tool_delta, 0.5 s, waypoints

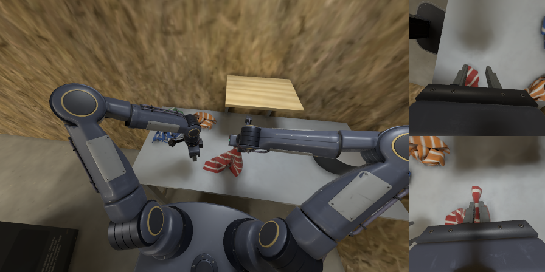R 168 557 385, 7 87 49, 99 0 -13, 10. L -54 611 352, 0 100 0, -20 0 98, 42. Base. Head 8 52. Camera 730, 0 79 61, 100 0 0

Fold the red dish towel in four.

R501504503500501500496 L464477535500499539500 B500500500 E499500
